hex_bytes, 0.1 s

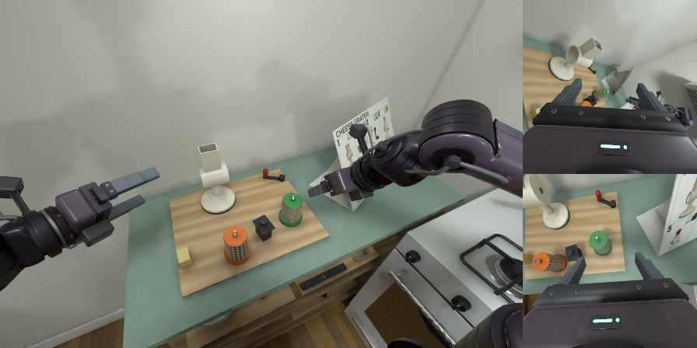R 173 378 376, -26 82 52, 93 5 38, 92. L -225 285 280, 52 23 82, 59 -79 -16, 102. Base. Camera 599, 0 66 75, 100 0 0

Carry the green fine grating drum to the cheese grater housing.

7E87938ED7A57E983E29E7E777A82F85480465412A800800800
